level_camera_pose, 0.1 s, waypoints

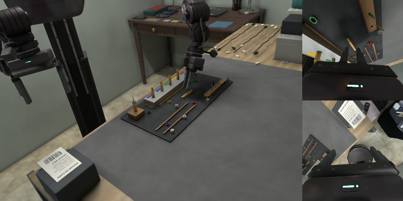R -348 318 594, 12 99 -13, -98 10 -15, 110. L 86 491 848, -30 91 -30, 27 -23 -94, 24. Base. Camera 539, -7 54 84, 99 13 0
R413580398512599487402510485110 L521623462470591470527477406024 B500500500

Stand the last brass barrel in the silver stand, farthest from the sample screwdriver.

R413580398510599488402509484110 L522623462466587465541480411024
